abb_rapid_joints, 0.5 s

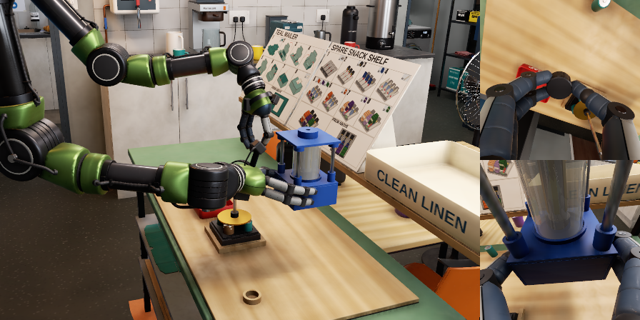R joints 28 -1 89 79 -69 12, 625 -329 216, 96 0 -26, -1 -100 0, 93, tips 0 -54 145, 12 56 147, -12 56 147. L joints -17 33 66 32 -75 125, 662 -13 201, 0 0 -100, 34 -94 0, 22, tips 0 20 145, 12 -18 146, -12 -19 145. Torso joints 811. Base. Camera 166 -1206 644, 33 87 -35, 94 -35 1
T_ROB_R: MoveAbsJ [28.5,-1.2,88.9,78.6,-69.1,11.9], vmax, fine, tool0;
T_ROB_R: g_MoveTo 92.9;
T_ROB_R: Set_thumb [0.0,-53.8,145.1];
T_ROB_R: Set_index [11.5,56.2,146.9];
T_ROB_R: Set_middle [-11.5,56.3,146.8];
T_ROB_L: MoveAbsJ [-16.7,32.9,66.2,32.3,-75.2,124.7], vmax, fine, tool0;
T_ROB_L: g_MoveTo 21.7;
T_ROB_L: Set_thumb [0.0,20.4,144.9];
T_ROB_L: Set_index [11.5,-18.2,145.6];
T_ROB_L: Set_middle [-11.5,-18.5,145.4];
Set_torso [811.0];
Set_base [0.0,0.0,0.0];

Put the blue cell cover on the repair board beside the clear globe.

T_ROB_R: MoveAbsJ [28.5,-1.2,88.4,78.9,-69.1,11.2], vmax, fine, tool0;
T_ROB_R: g_MoveTo 78.4;
T_ROB_R: Set_thumb [0.0,-8.4,136.5];
T_ROB_R: Set_index [11.5,17.1,142.9];
T_ROB_R: Set_middle [-11.5,17.2,142.9];
T_ROB_L: MoveAbsJ [-16.6,32.9,65.7,32.4,-74.6,124.3], vmax, fine, tool0;
T_ROB_L: g_MoveTo 6.6;
T_ROB_L: Set_thumb [0.0,10.5,142.0];
T_ROB_L: Set_index [11.5,-10.5,142.9];
T_ROB_L: Set_middle [-11.5,-9.4,142.0];
Set_torso [759.2];
